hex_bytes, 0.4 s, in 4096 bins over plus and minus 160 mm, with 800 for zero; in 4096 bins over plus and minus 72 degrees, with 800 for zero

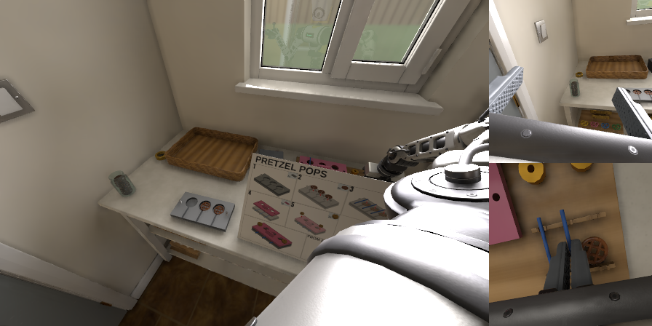R 518 526 447, 9 96 26, 94 0 -33, 4. L -518 151 -91, 6 7 100, 93 35 -8, 110. Base. Head -36 42. Camera 574, 0 67 74, 100 0 0

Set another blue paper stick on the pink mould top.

A15570772800800800F12800800800800800800000800800800800800
